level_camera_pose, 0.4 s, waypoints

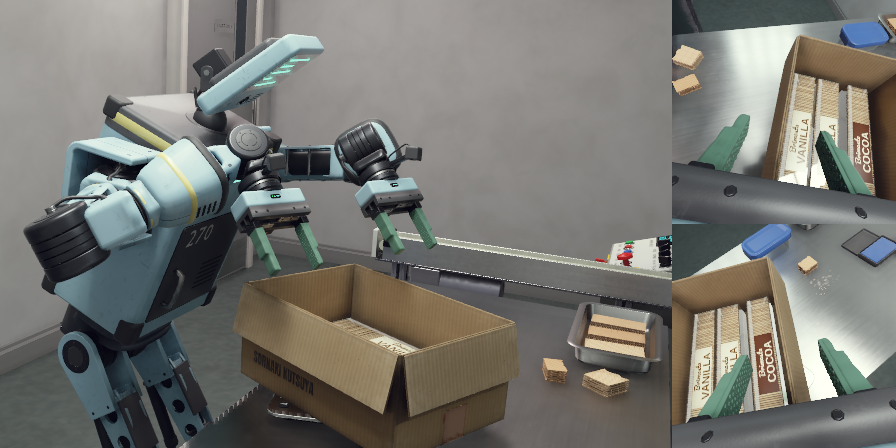R -42 327 1160, 45 71 -54, -77 -1 -64, 70. L 155 326 1325, 46 71 -54, -76 0 -65, 70. Camera 575, 1 22 98, 100 -6 0
R490582540545571446423499436070 L539581581546571446424500435070

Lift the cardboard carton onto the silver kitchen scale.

done
